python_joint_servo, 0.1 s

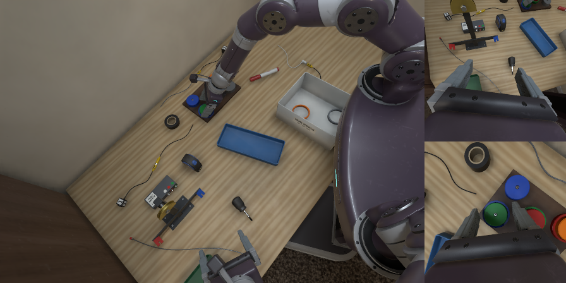R joints 7 54 35 67 101 13 54, 594 -202 50, 46 17 -87, 35 -94 1, 72. L joints 44 23 26 118 75 45 16, 379 283 221, 46 -51 -73, -76 -65 -3, 94. Torso joints 794. Base. Camera 321 277 842, 23 -38 -90, -96 -26 -14
right.servo_j([0.118, 0.951, 0.602, 1.162, 1.765, 0.227, 0.950])
right.gripper.move(0.072)
left.servo_j([0.765, 0.401, 0.451, 2.065, 1.312, 0.783, 0.275])
left.gripper.move(0.094)
torso.move(0.794)
base.move(0.000, 0.000, 0.000)

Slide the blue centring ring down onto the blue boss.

right.servo_j([0.119, 0.965, 0.611, 1.141, 1.773, 0.228, 0.941])
